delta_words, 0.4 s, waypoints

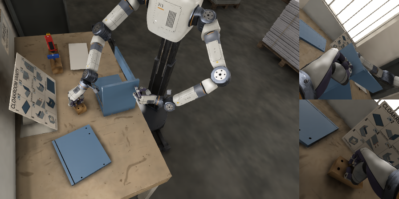R -309 995 717, -7 100 -6, -74 -10 -66, 3, tips 17 34 106, 18 60 108, 6 43 74, -10 40 66, -21 39 60. L 51 798 745, -66 -6 75, 75 -1 66, 0, tips 21 -44 80, 18 -47 124, 6 -44 75, -10 -40 66, -23 -39 60. Base. Camera 1888, 13 76 63, 99 -16 0

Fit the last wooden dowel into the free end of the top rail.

R left 1 down 1 close 3t503515492i503483490m500500497r500500497l501500497 L right 0t500500500i500499500m500500500r500500500l500500500 B500500500
